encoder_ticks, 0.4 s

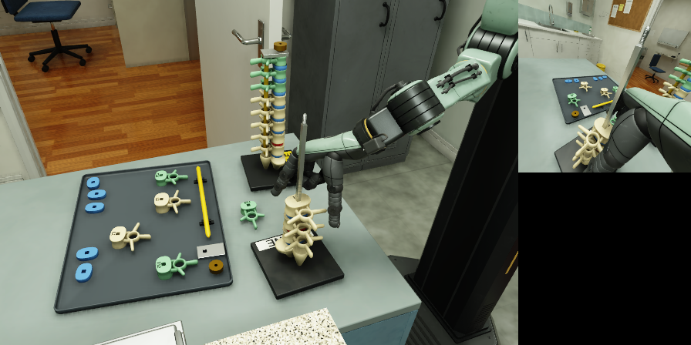R joints -28 -12 109 -38 -76 94, 493 78 167, 31 16 -94, 53 -85 3, 80, tips 20 -13 148, 20 120 150, 8 52 89, -13 49 80. Torso joints 841. Base. Camera 766 610 686, -26 -75 -60, -95 32 0
1735,1910,3285,1612,1180,3121,80,20,-13,148,20,120,150,8,52,89,-13,49,80,841,0,0,2048

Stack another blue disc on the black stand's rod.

1740,1879,3435,1626,1089,3043,59,20,4,149,20,106,150,8,52,89,-13,48,79,841,0,0,2048
